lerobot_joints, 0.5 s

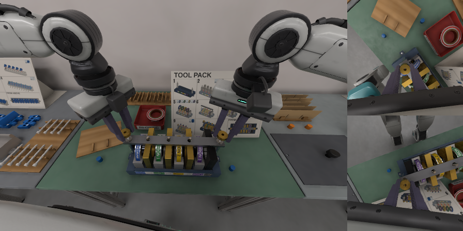R joints 99 33 -81 112 102 -100 -79, 382 -103 175, 0 0 -100, 34 94 0, 29. L joints 124 53 -107 127 113 -87 140, 338 201 175, 0 0 -100, 94 -34 0, 29. Torso joints 358. Base. Head 10 46. Camera 150 13 478, 69 12 -72, 17 -99 0
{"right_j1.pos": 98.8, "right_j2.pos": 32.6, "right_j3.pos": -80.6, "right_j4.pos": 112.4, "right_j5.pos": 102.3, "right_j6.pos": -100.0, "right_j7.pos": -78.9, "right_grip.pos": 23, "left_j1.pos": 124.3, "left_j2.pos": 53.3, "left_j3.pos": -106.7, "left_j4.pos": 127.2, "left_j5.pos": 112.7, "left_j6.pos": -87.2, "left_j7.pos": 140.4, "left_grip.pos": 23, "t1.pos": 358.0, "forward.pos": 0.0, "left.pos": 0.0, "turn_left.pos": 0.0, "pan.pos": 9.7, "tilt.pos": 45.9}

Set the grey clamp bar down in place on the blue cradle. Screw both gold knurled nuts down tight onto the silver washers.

{"right_j1.pos": 97.1, "right_j2.pos": 32.7, "right_j3.pos": -81.6, "right_j4.pos": 112.9, "right_j5.pos": 100.4, "right_j6.pos": -98.8, "right_j7.pos": -78.8, "right_grip.pos": 0, "left_j1.pos": 122.4, "left_j2.pos": 53.5, "left_j3.pos": -107.8, "left_j4.pos": 127.9, "left_j5.pos": 110.3, "left_j6.pos": -85.6, "left_j7.pos": 140.7, "left_grip.pos": 0, "t1.pos": 357.8, "forward.pos": 0.1, "left.pos": 0.0, "turn_left.pos": 0.0, "pan.pos": 9.7, "tilt.pos": 45.9}
